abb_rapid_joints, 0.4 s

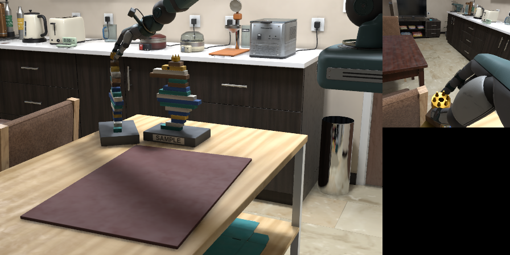R joints 7 62 61 3 48, 878 -58 294, 47 39 -79, 73 -68 9, 12, tips 14 28 124, 15 66 125, 7 45 64. Torso joints 787. Base. Camera -121 1377 526, 43 -86 -27, -90 -44 -1
MoveAbsJ [6.5,61.8,60.7,2.7,47.7], vmax, fine, tool0;
g_MoveTo 12.0;
Set_thumb [14.1,28.4,124.1];
Set_index [15.3,65.9,125.0];
Set_middle [6.8,44.9,63.6];
Set_torso [787.3];
Set_base [0.0,0.0,0.0];

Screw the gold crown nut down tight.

MoveAbsJ [6.7,61.0,65.6,-6.0,54.8], vmax, fine, tool0;
g_MoveTo 0.0;
Set_thumb [17.0,44.9,120.0];
Set_index [17.4,51.3,120.7];
Set_middle [6.8,45.0,63.5];
